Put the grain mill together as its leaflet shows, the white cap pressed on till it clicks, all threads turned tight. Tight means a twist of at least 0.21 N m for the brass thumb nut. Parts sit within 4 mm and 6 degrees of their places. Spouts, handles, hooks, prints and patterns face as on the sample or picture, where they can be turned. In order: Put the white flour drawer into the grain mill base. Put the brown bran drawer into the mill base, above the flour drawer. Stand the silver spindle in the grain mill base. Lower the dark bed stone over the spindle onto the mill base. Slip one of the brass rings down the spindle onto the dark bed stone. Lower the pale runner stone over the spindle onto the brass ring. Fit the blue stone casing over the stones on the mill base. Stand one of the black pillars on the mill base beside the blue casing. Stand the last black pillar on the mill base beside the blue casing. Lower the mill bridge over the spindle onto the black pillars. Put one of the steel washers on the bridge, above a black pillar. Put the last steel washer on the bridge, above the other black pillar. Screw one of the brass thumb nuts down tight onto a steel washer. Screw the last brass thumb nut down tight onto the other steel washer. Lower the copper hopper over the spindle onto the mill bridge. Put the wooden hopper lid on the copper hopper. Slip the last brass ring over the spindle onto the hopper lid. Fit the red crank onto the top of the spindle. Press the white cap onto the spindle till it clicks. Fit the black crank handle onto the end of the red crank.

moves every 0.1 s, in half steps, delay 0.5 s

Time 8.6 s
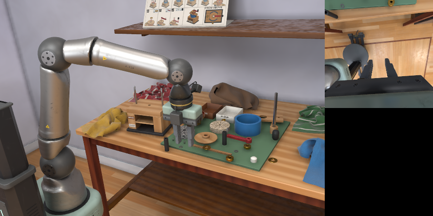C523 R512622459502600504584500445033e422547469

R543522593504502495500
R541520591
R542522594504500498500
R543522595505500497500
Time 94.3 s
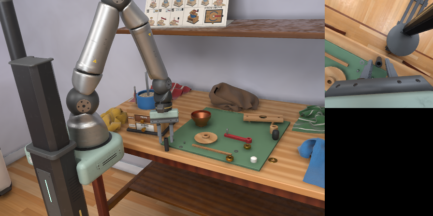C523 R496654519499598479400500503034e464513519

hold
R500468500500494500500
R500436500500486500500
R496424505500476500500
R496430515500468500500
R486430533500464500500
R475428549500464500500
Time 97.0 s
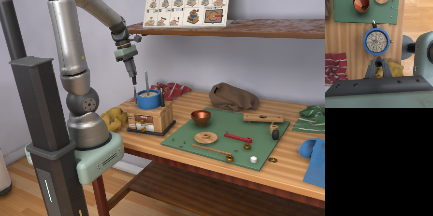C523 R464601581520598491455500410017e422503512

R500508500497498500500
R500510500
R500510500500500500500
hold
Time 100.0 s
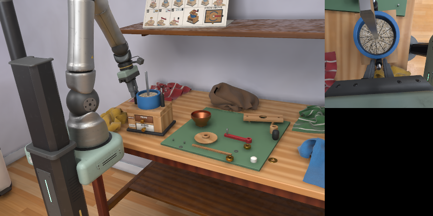C523 R464625582519598491457500410022e436505524

R588496450501498506540
R590522447502498504540
R592534451502496504514
R594538458502496504500
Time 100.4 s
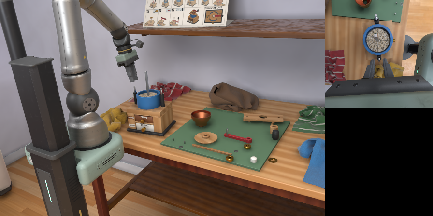C523 R465605581518598493459500409022e424503514

R596540468
R599540478502498501500
R601542485500498503500e589518521
R601542490500496503500e597524518
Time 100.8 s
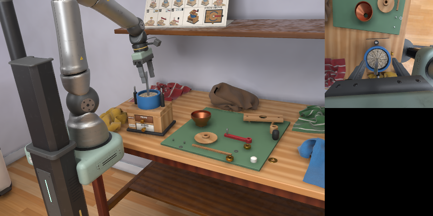C523 R484605570514599494461500408076e424503512

R602540499503496503500
R601540506503498503500
R600540510500498503500
R600540510500496503500
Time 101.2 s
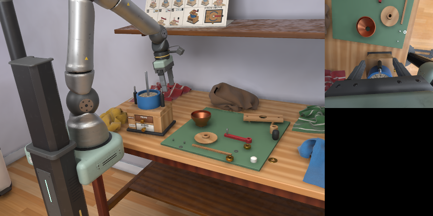C523 R505614563511599495463500407076e439505517

R600540510503498503500
R600540510503498503500
R602540512502496501500
R602540512502496501500
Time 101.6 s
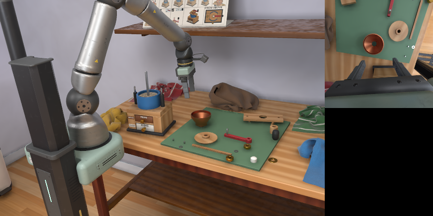C523 R528623563508600497465500406076e460511521

R602540512502498501500
R602540512502498501500e575588510
R600542510502498501500
R596544509502498501500
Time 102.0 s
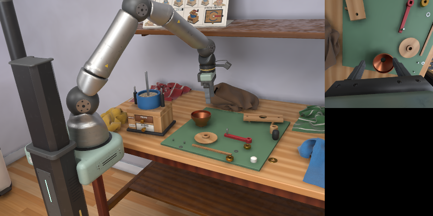C523 R550632565505600498468500405076e480523525

R579544511502498504500
R556540510502498504500
R529522506
R507506504
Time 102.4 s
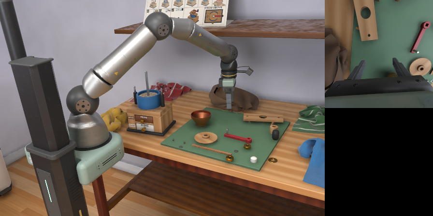C523 R573641567503600499470500405076e497541528

hold
R500500500
R500502500
R500518500500498500500
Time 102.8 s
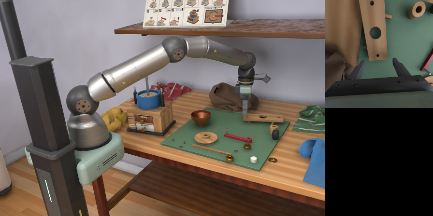C523 R588650569500600500471500404076e509564532

R502536501
R502538501
R500528500
R498516499
hold
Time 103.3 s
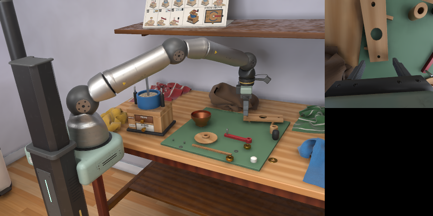C523 R588650569500600500471500404076e510565532

hold
R501498498500500500460
R500500500500500500460
R500500500500500500460
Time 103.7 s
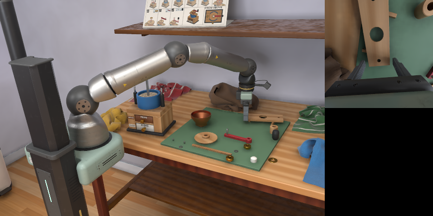C523 R589657569500600500472500404076e511569533

R500500500500500500490
R500500500500500500490
R500500500500500500490
hold
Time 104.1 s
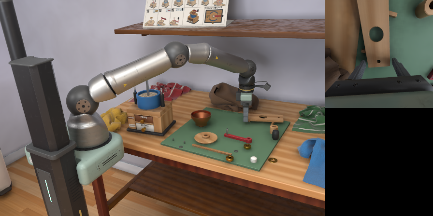C523 R589658569500600500472500404059e511569533

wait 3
R496468499
R486436499500502500500
R457426496
R428434493500504500500
R411436491
R408442492e439402473
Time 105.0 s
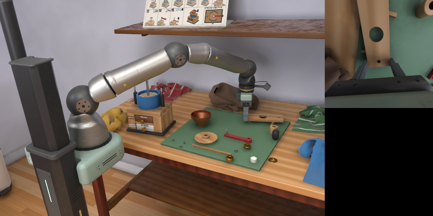C523 R588657569500600500472500404059e511569533

R405448492499502502500
R404448491
R403448492500502500500
R405448492502504501500
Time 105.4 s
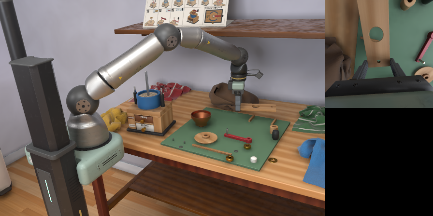C523 R577642568501600500470500405059e504552530

R405448492
R405448492499502502500
R403448492499502502500
R403448492500504500500
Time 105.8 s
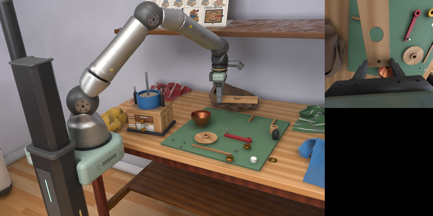C523 R556630566501600500468500405059e489531525

R405448492
R404448496499502502500
R405448502499502502500
R406448508
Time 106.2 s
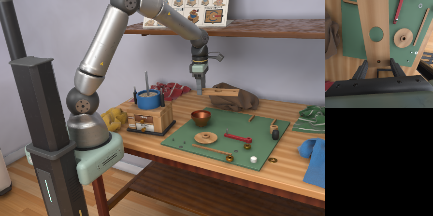C523 R535619564501600500466500406059e471517521

R407446512500504500500
R407446519
R407448527500502503500
R411450535500502503500
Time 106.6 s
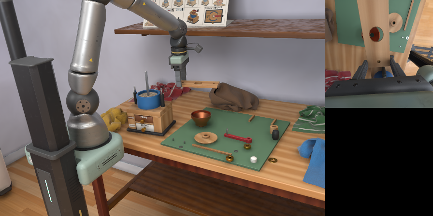C523 R514608563501600500464501407059e450507517

R415450544500502500500
R412454550500502500500
R413470552500504500500e464502496
R417492551
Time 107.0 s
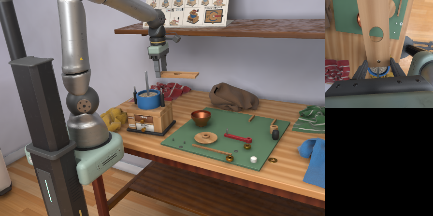C523 R493596566502600500462501408059e430503513

R439530536499504502500
R466568519
R487590510502502501500
R496592505
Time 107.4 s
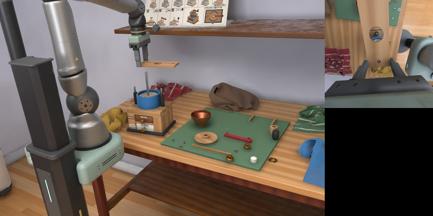C523 R474586575501600500460501408059e417503509

R500576500
R501558498
R500530500
R500510500
